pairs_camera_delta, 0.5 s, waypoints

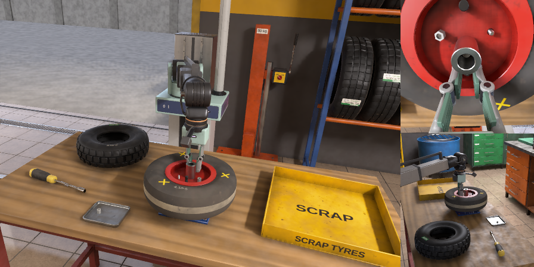R -19 99 953, -5 92 39, -97 -14 20, 16. Base. Camera 586, 5 -92 -39

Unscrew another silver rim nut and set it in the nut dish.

position x=+0 y=+1 z=+0 rotation rx=+0.0 ry=-0.1 rz=+0.0 grip=-16
